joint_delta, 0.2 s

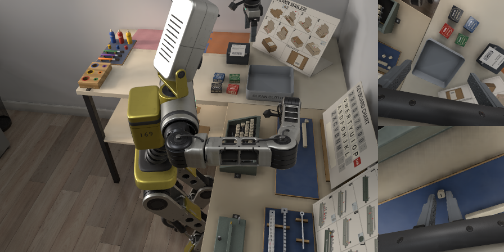R joints 94 17 -103 88 -85 78 -84, 453 -29 35, 0 0 -100, 42 91 0, 20. L joints -13 129 26 88 128 -99 15, 388 392 316, 0 0 -100, 0 100 0, 110. Torso joints 376. Base. Camera 73 -932 1051, 1 73 -69, 99 -7 -7

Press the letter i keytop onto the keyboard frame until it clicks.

R487498492496489489504500 B500500500
